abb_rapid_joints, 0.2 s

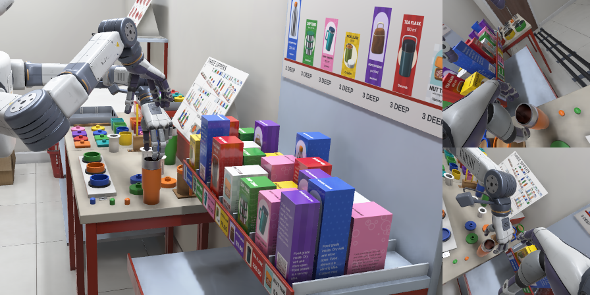R joints 101 68 -68 115 99 -82 16, 473 -250 1165, 0 0 -100, 82 57 0, 96, tips 15 -12 123, 21 106 124, 4 106 125, -13 107 122, -28 104 102. L joints 89 6 -82 82 91 -60 -5, 512 -165 1012, 0 0 -100, -17 98 0, 66, tips 15 -6 124, 23 -87 126, 6 -87 126, -10 -40 66, -21 -39 60. Torso joints 670. Base. Camera 228 -1577 1471, 32 90 -29, 95 -32 5
T_ROB_R: MoveAbsJ [101.4,68.1,-67.8,114.9,98.8,-81.6,15.5], vmax, fine, tool0;
T_ROB_R: g_MoveTo 96.0;
T_ROB_R: Set_thumb [15.0,-12.1,123.1];
T_ROB_R: Set_index [21.1,105.7,124.2];
T_ROB_R: Set_middle [4.0,106.4,125.3];
T_ROB_R: Set_ring [-12.5,106.7,121.6];
T_ROB_R: Set_little [-28.2,104.4,102.2];
T_ROB_L: MoveAbsJ [88.8,6.4,-82.3,82.0,91.0,-60.3,-5.3], vmax, fine, tool0;
T_ROB_L: g_MoveTo 65.6;
T_ROB_L: Set_thumb [15.3,-6.3,124.4];
T_ROB_L: Set_index [23.3,-87.0,125.7];
T_ROB_L: Set_middle [6.1,-86.7,125.5];
T_ROB_L: Set_ring [-10.1,-40.5,65.9];
T_ROB_L: Set_little [-21.1,-39.5,59.5];
Set_torso [670.4];
Set_base [0.0,0.0,0.0];

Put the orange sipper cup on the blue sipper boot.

T_ROB_R: Set_thumb [14.9,-12.0,123.1];
T_ROB_R: Set_index [21.1,105.6,124.3];
T_ROB_R: Set_middle [3.9,106.3,125.3];
T_ROB_R: Set_ring [-12.6,106.7,121.6];
T_ROB_R: Set_little [-28.2,104.3,102.2];
T_ROB_L: MoveAbsJ [88.1,6.4,-82.6,82.2,90.4,-59.8,-5.2], vmax, fine, tool0;
T_ROB_L: g_MoveTo 58.7;
T_ROB_L: Set_thumb [15.3,-10.3,124.4];
T_ROB_L: Set_index [23.3,-84.0,125.7];
T_ROB_L: Set_middle [6.1,-82.7,125.5];
T_ROB_L: Set_ring [-10.2,-40.5,65.3];
T_ROB_L: Set_little [-20.8,-39.5,59.7];
